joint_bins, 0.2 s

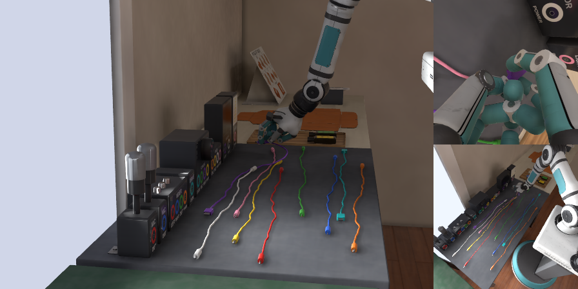R joints 38 62 99 -27 -23 85, 607 -371 51, 61 -25 -75, -13 -97 21, 19, tips 0 13 126, 18 -10 145, 9 18 146, 15 -10 105, 22 8 81. Torso joints 813. Base. Camera 361 1780 519, 19 -96 -21, -98 -19 0

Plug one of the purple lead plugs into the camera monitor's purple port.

129 127 130 89 118 142 39 128 128 128 128 128 128 128 128 128 128 128 128 128 128 128 128 128 128 128
